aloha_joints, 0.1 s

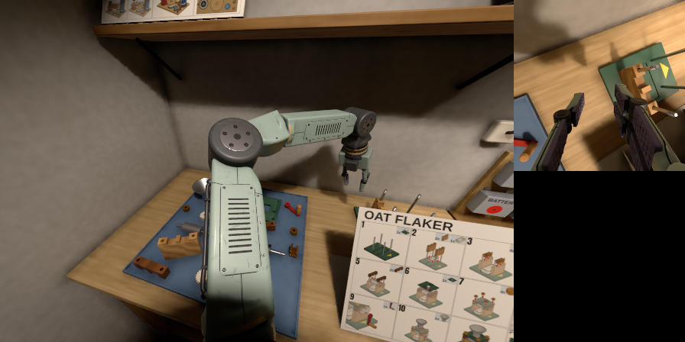R joints -15 121 97 83 57 67 -27, 742 -346 170, 12 -33 -94, -62 -76 19, 42. Torso joints 600. Base. Camera 245 1 549, 83 1 -56, 1 -100 0
[-0.269, 2.109, 1.696, 1.455, 0.987, 1.169, -0.478, 0.35, 0.600, 0.000, 0.000, 0.000]

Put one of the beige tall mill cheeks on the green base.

[-0.073, 2.070, 1.667, 1.315, 1.082, 1.394, -0.730, 0.35, 0.600, 0.000, 0.000, 0.000]
